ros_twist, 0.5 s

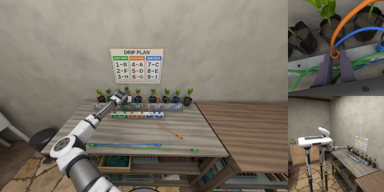R 939 152 913, 70 -2 -71, -2 -100 1, 15. Base. Head 0 34. Camera 258 0 1435, 83 0 -57, 0 -100 0

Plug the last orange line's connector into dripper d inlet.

twist: {linear: {x: 0.010, y: 0.002, z: -0.006}, angular: {x: 0.00, y: -0.02, z: 0.00}}
gripper: {position: 0.000}
cmd_vel: {linear: {x: 0.000, y: 0.000}, angular: {z: 0.000}}
head: {pan: 0.00, tilt: 0.00}
